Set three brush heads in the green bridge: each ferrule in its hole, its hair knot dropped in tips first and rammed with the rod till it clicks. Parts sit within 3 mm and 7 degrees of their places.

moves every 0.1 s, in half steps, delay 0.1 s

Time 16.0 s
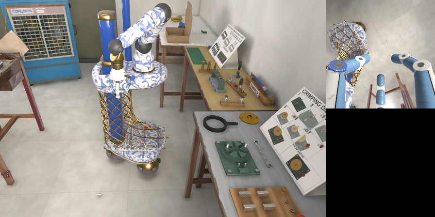C534 R441657507500600500415500447049t500467647i528516647m472516647e498565561

B434498501
B432498501
B430498501
B429499501
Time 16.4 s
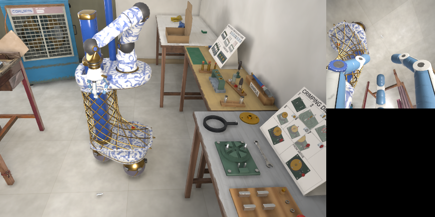C534 R412657505500600500415500447049t500467647i528516647m472516647e469565560

B430499501
B431498501
B434498500
B439499500
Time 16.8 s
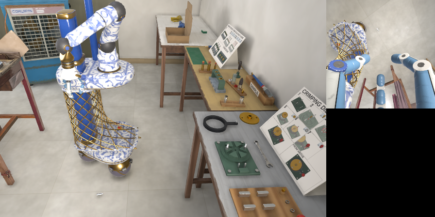C534 R381657503500600500415500447049t500467647i528516647m472516647e439565558

B442499501
B448499501
B453499501
B460499500
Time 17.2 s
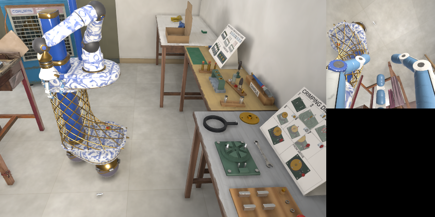C534 R357657502500600500415500447049t500467647i528516647m472516647e413565557

B467499500
B475499500
B483500500
B490500500
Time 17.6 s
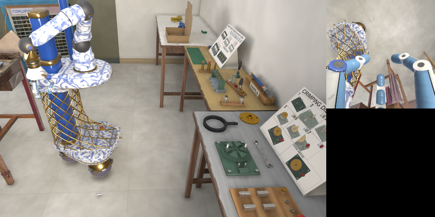C534 R344657501500600500415500447049t500467647i528516647m472516647e399565556

hold
hold
hold
hold
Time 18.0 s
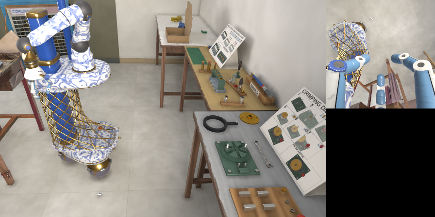C534 R343657501500600500415500447049t500467647i528516647m472516647e396565556

hold
hold
R500500500
R500506500
R500512500e500514500
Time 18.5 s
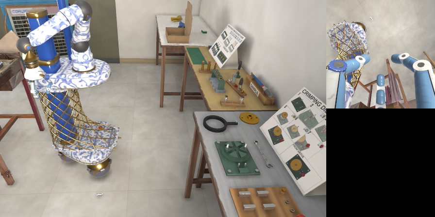C534 R343657501500600500415500447049t500467647i528516647m472516647e396565556

R500518500e501522502
R500524500e501528502
R500530500e500532500
R500538500e500538500
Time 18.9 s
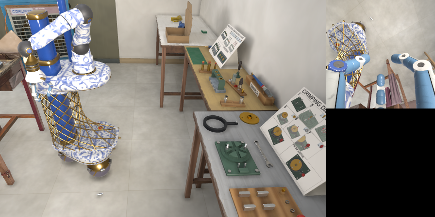C534 R343662501500600500415500447049t500467647i528516647m472516647e396569556

R500542500e500540500
R500548500e499542498
R500550500e498544496
R500546500e499544498
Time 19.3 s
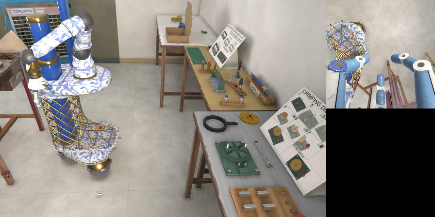C534 R343672501500600500415500447049t500467647i528516647m472516647e396578555

R500544500e500542500
R500542500e500542500
R500540500e501542502
R500538500e501542502
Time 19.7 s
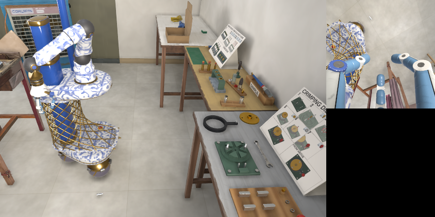C534 R343682501500600500415500447049t500467647i528516647m472516647e396587555

R500540500e501542502
R500542500e500542500
R500544500e500542500
R500542500e500542500
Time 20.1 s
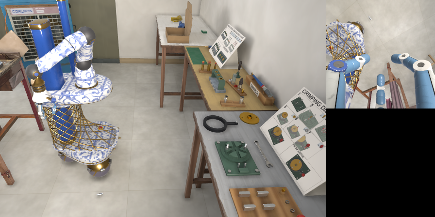C534 R343691501500600500415500447049t500467647i528516647m472516647e396597555

R500542500e500542500
R500540500e501540502
R501542502e502542499
R501542502e502542499
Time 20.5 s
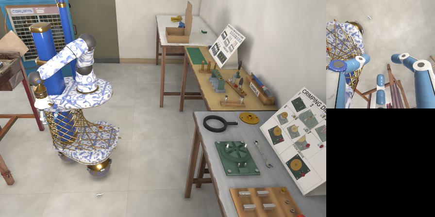C534 R343700501500600500415500447049t500467647i528516647m472516647e396606555

R500540500e500540500
R500538500e498538501
R500538500e500540500
R500538500e500540500
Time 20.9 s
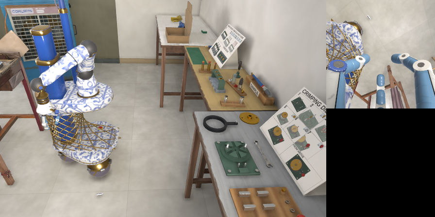C534 R343709501500600500415500447049t500467647i528516647m472516647e396615555

R500538500e500540500
R500538500e500540500
R500540500e500540500
R500540500e500540500
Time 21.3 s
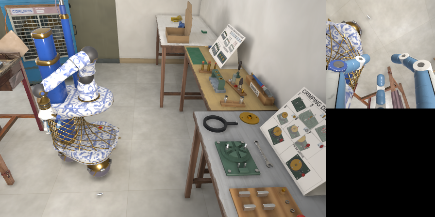C534 R343718501500600500415500447049t500467647i528516647m472516647e396624555

R500538500e500540500
R500540500e500540500
R500540500e500540500
R500540500e500540500
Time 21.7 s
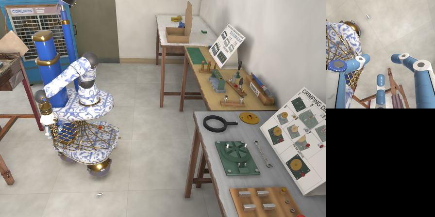C534 R343727501500600500415500447049t500467647i528516647m472516647e396632555

R500538500e500540500
R500540500e500540500
R500538500e500540500
R500540500e500540500
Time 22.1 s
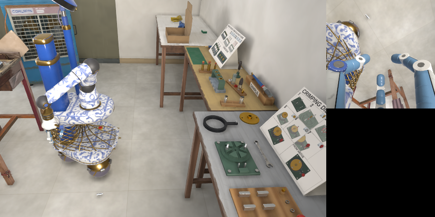C534 R343736501500600500415500447049t500467647i528516647m472516647e396641555

R500540500e500540500
R500540500e500540500
R500540500e500540500
R500538500e501538502
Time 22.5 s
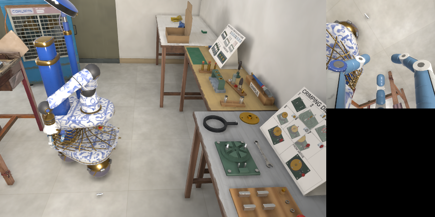C534 R343745501500600500415500447049t500467647i528516647m472516647e396650555

R500538500e500538500
R500538500e500538500
R500532500e501536502
R500526500e500534504
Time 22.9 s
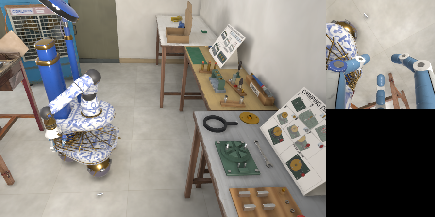C534 R343753501500600500415500447049t500467647i528516647m472516647e396659555

R500520500e500528504
R500514500e501518502
hold
hold
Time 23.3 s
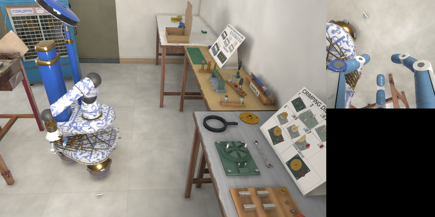C534 R343757501500600500415500447049t500467647i528516647m472516647e396665556

R501504502t500502500i499500500m501499500
R505514502
R510526502501502497500t500505498i494497498m506496498
R519550505503502492500t500503500i498499500m502499500
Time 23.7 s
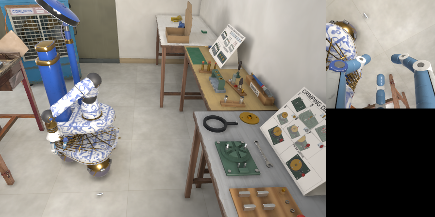C534 R343759501500600500415500447047t500469647i528516647m473516647e396665555

R527574508504504490500t500503499i498498499m503499499
R532594510506506484500t500507498i493496497m508496497
R535604511507508480500t500501500i499499500m501499500
R538610512508510477500t500504499i495497499m505497499e485552448
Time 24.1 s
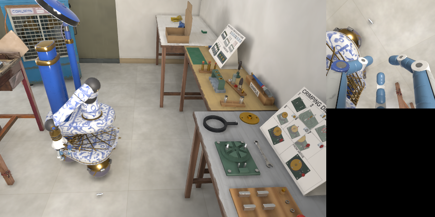C534 R350776503510599505414511450033t500476645i522513644m479512645e395670549

R540610514508510477500t500496501i503502502m496502502e481560445
R538610514509510475500t500497501e471566445
R538608512510512472500e462572444
R538610512510512472500e458580446
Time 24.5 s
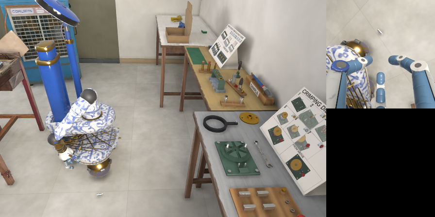C534 R359800507528595511414530459038t500473646i523514646m477513646e391683537

R538610512510512472500e455586449
R538610514510512472500e454592456
R538612514508512473500e452598464
R536612513509512475500e454604472
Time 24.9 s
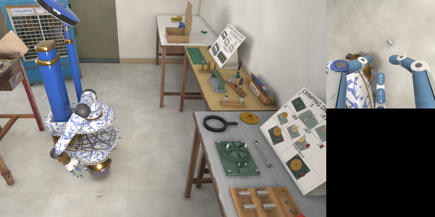C534 R368824510548586515419550470040t500472646i524514646m476514646e382702526

R536610513507512475500e455610480
R536610513506510478500
R536612513505508481500
R535612511505508485500
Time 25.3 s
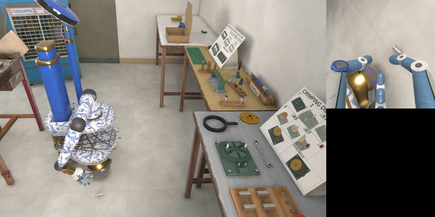C534 R377848512563576517427565480040t500472646i524514646m476514646e373726522

R532604510504506490500
R524586510500504494500
R516568506
R507548501
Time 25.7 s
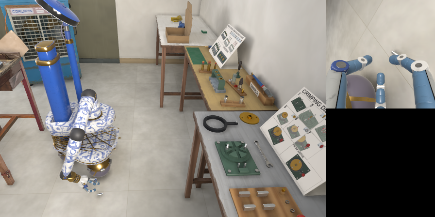C534 R383869515569570516432571484040t500472646i524514646m476514646e367749525

R502530499
R500514500
hold
hold
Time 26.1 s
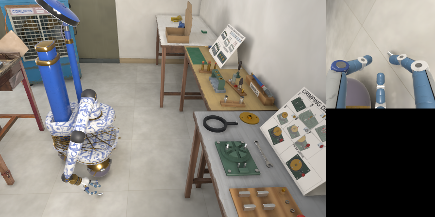C534 R384875515569571516431571484040t500472646i524514646m476514646e365756527

R500500500
R500502500t500502500i498499500m502499500
R500510496t500501500
R500520489t500506498i493496497m507496497
R500532485t500502500i498498500m502499500
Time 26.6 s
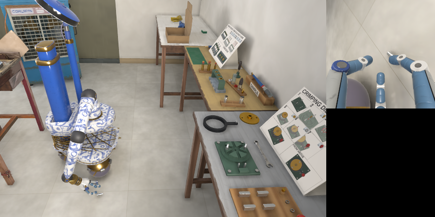C534 R384876514569571516431571484037t500474646i523514646m477513646e365757528

R499540483500498500500t500504499i496497499m505497499
R499536483t500499501i502501501m499501501
R499524487t500502499i497499499m503498499
R501512493t500499501i501501501m498501501
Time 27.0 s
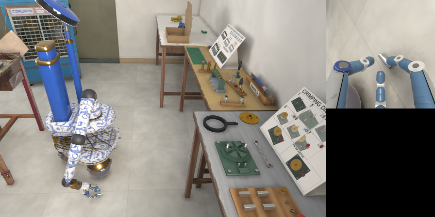C534 R384883511569570517432571483028t500477646i519511645m481511645e362768533

R501504497i501501501
hold
hold
R500506504
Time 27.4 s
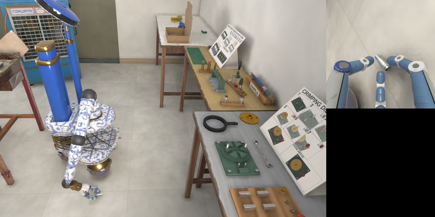C534 R384885510569571516431571483031t500476647i520512646m480512646e362770535

R502512510
R505516511
R506518510e492514508
R506520510503500501500e472510510
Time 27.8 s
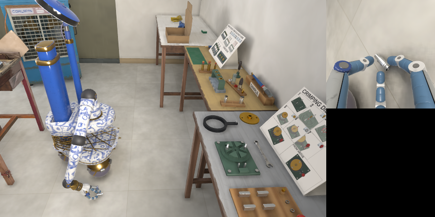C534 R384887512569571516431571483031t500476647i520512646m480512646e361772536

R504514505501502502500e456506508
R500506496e467502505
hold
Ri502504502m500504501
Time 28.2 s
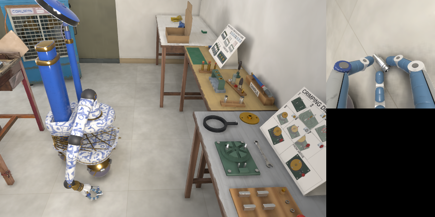C534 R385890512569571516431571484029t500476647i519509645m479509646e355773537

Ri503505502
Rt500503500i500503502m502503501
Rt500505500i498500501m504501501
Rt500505500i497500501m505501501
Rt500505500i496500501m506501500
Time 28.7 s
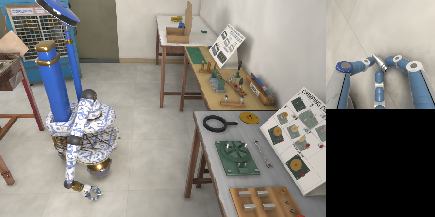C534 R385890512569571516431571484025t500480647i518509646m479508646e354773537

Rt500505500i496499501m506500500
Rt500505500i496499500m506500500
Rt500505500i495499500m505500500
Rt500505500i499501500m501502500
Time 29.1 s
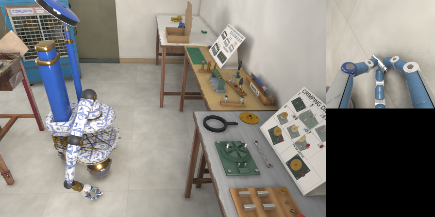C534 R385890512569571516431571484015t500486647i514506647m485507647e354773537

Rt500501499i497500499m503501499
Rt500504498i493498497m508498497
Rt500507496i488495494m512495494
Rt500509495i486493492m514494493
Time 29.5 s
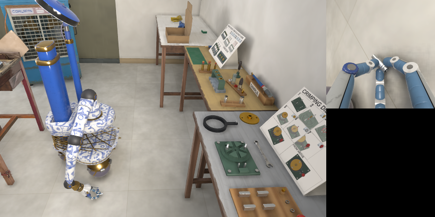C534 R385890512569571516431571484012t500488646i514506647m486506646e354773537

Rt500507496
R500494500
R500488500i486496493
R500484500t500502499m512498495
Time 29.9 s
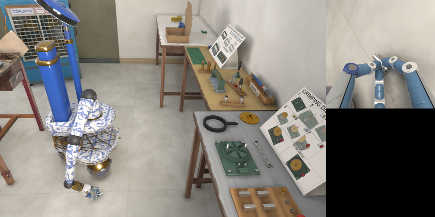C534 R385889512569571516431571484004t500494643i512503645m488503645e354773537

R500478500t500502499i489498495m510497495
R500468500
R500460500
R500464500
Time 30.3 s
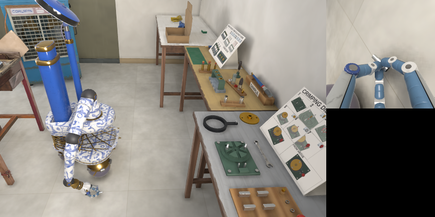C534 R385883512569571516431570484004t500495643i512502645m488503645e354765533

R500474500
hold
R500496500
hold
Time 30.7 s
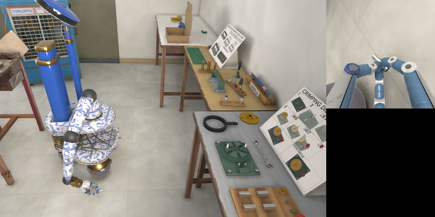C534 R385879512569571516431570484004t500495643i512502645m488503645e354758529

hold
R500514500
R500528500
R501536502
R501536502
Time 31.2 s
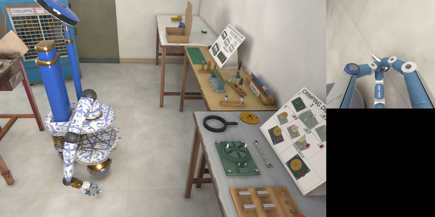C534 R385882512569571516431571484004t500495643i512502645m488503645e354762531

R500530500
R500522500
R500514500
R500508500
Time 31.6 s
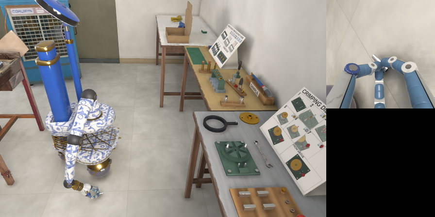C534 R385888512569571516431571484004t500495643i512502645m488503645e354771536

R500504500
hold
hold
Rt500501500i494499498m506499498
Rt500501500i500501500m500501500
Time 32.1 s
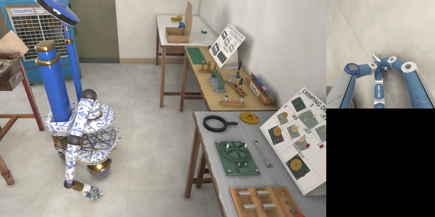C534 R385889512569571516431571484003t500495643i511502645m488502645e354772537

Rt500499500i501501500m499501500
Rt500498500i502501500m498501500
Rt500497500i502502500m498502500
Rt500497500i502502500m497502500
Rt500490502i506506501m495505501
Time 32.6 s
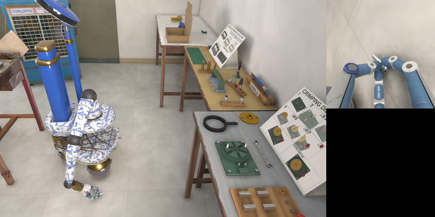C534 R385890512569571516431571484008t500493643i513502645m486503645e354772537

Rt500489502i505506501m496506501
Rt500491502i503505501m498505501
Rt500495502i501503501m499503501
hold
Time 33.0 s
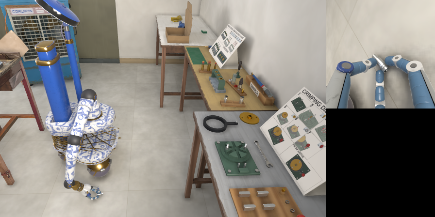C534 R385890512569571516431571484023t500482645i518508646m482509646e354772537

Rt500498501
R501502502i500502500
R499506503m499502500e480508508
R498506501i501502501m499502501e474508511
Ri500503501e488506507
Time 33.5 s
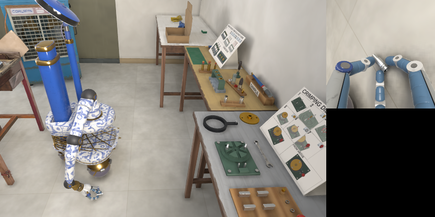C534 R385890512569571516431571484025t500479646i518508646m482508645e353773537

Ri501505502m499504502
R501504502m499505502
Ri501506502
Rm499506502
Ri501507502m499507502
R501502502t500505500i496501501m504501501
R503498501i495500500
